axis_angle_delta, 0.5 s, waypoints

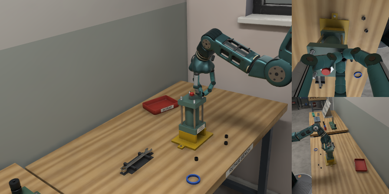R 479 177 214, 0 0 -100, -100 -7 0, 5, tips 0 -5 149, 12 7 153, -11 6 152. Base. Camera -562 748 729, 87 -28 -41, -33 -94 -7

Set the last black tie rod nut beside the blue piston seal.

position: -2.6 2.0 3.3; rotation: 0.00 -0.02 1.00 4.9; gripper: 0.1; thumb: 0.0 0.3 -0.1; index: -2.3 -1.1 -1.5; middle: 2.3 -1.0 -1.6
base: 0.0 0.0 0.0
